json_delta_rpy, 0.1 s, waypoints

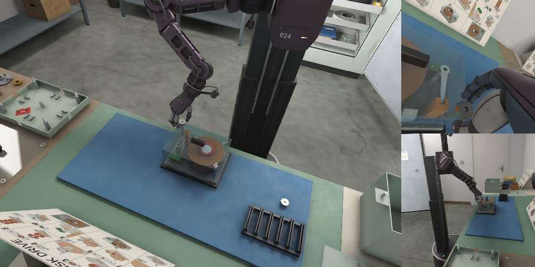R 351 -349 128, 0 2 -100, 73 -69 -1, 32, tips 12 17 104, 20 61 105, 6 62 106, -8 34 53, -18 33 48. Base. Camera 995 -226 799, -67 -6 -74, -14 99 5

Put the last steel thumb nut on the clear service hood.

{"arm": {"position": {"x": 2.4, "y": 5.2, "z": 27.8}, "grip": 0.48, "thumb": {"thumb_x": 0.0, "thumb_y": -3.0, "thumb_z": 0.0}, "index": {"index_x": 0.0, "index_y": 4.0, "index_z": 0.0}, "middle": {"middle_x": 0.0, "middle_y": 3.0, "middle_z": -1.0}, "ring": {"ring_x": 0.0, "ring_y": 0.0, "ring_z": 2.0}, "little": {"little_x": 0.0, "little_y": 0.0, "little_z": 1.2}}, "base": {"forward": 0.1, "left": -0.1, "turn_left": 0.0}}
